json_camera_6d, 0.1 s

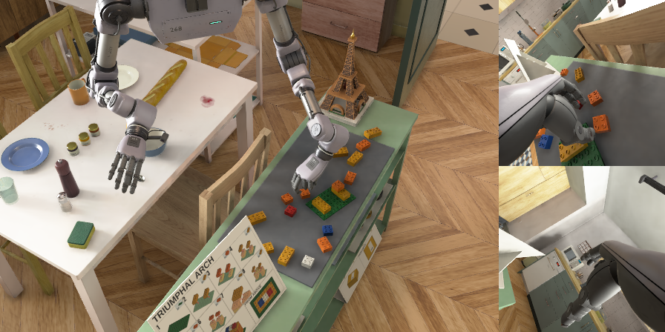R -335 53 1568, -28 96 8, 18 13 -97, 96, tips 15 -12 123, 26 105 124, 5 106 125, -16 106 122, -40 102 103. L 197 68 1985, 3 69 73, 82 -43 37, 48, tips 15 -15 124, 23 -78 125, 5 -78 125, -11 -40 66, -27 -38 59. Base. Camera 2356, -3 -69 -72
{"right": {"position": [-0.335, 0.053, 1.568], "rotation": [0.944, 0.254, 0.212, 0.183, 0.134, -0.974], "gripper": 0.096, "thumb": [0.015, -0.012, 0.123], "index": [0.026, 0.105, 0.124], "middle": [0.005, 0.106, 0.125], "ring": [-0.016, 0.106, 0.122], "little": [-0.040, 0.102, 0.103]}, "left": {"position": [0.197, 0.068, 1.985], "rotation": [-0.565, -0.587, 0.580, 0.825, -0.426, 0.372], "gripper": 0.048, "thumb": [0.015, -0.015, 0.124], "index": [0.023, -0.078, 0.125], "middle": [0.005, -0.078, 0.125], "ring": [-0.011, -0.040, 0.066], "little": [-0.027, -0.038, 0.059]}, "base": [0.000, 0.000, 0.000]}

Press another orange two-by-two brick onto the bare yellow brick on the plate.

{"right": {"position": [-0.335, 0.053, 1.568], "rotation": [0.944, 0.253, 0.212, 0.183, 0.134, -0.974], "gripper": 0.096, "thumb": [0.015, -0.012, 0.123], "index": [0.026, 0.105, 0.124], "middle": [0.005, 0.106, 0.125], "ring": [-0.016, 0.106, 0.122], "little": [-0.040, 0.102, 0.103]}, "left": {"position": [0.155, 0.081, 1.988], "rotation": [-0.544, -0.598, 0.588, 0.839, -0.411, 0.357], "gripper": 0.048, "thumb": [0.015, -0.015, 0.124], "index": [0.023, -0.078, 0.125], "middle": [0.005, -0.078, 0.125], "ring": [-0.011, -0.040, 0.066], "little": [-0.027, -0.038, 0.059]}, "base": [0.000, 0.000, 0.000]}
